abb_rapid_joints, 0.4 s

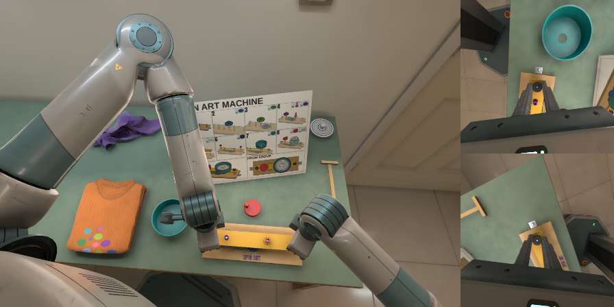R joints 51 46 -63 131 -112 105 171, 440 -219 64, 0 0 -100, -100 8 0, 25. L joints 102 3 -124 135 -106 58 -94, 327 6 63, 0 0 -100, 74 68 0, 25. Torso joints 631. Base. Camera 217 -143 832, 43 27 -86, 52 -86 -2
T_ROB_R: MoveAbsJ [51.5,46.3,-62.7,131.5,-111.5,104.9,170.8], vmax, fine, tool0;
T_ROB_R: g_MoveTo 24.6;
T_ROB_L: MoveAbsJ [101.7,3.0,-123.8,135.1,-106.1,58.5,-94.4], vmax, fine, tool0;
T_ROB_L: g_MoveTo 24.9;
Set_torso [631.2];
Set_base [0.0,0.0,0.0];

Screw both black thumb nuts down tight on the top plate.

T_ROB_R: MoveAbsJ [40.5,41.4,-48.2,131.5,-116.0,114.5,173.1], vmax, fine, tool0;
T_ROB_R: g_MoveTo 0.3;
T_ROB_L: MoveAbsJ [103.1,2.1,-125.1,135.0,-106.0,56.6,-106.8], vmax, fine, tool0;
T_ROB_L: g_MoveTo 0.0;
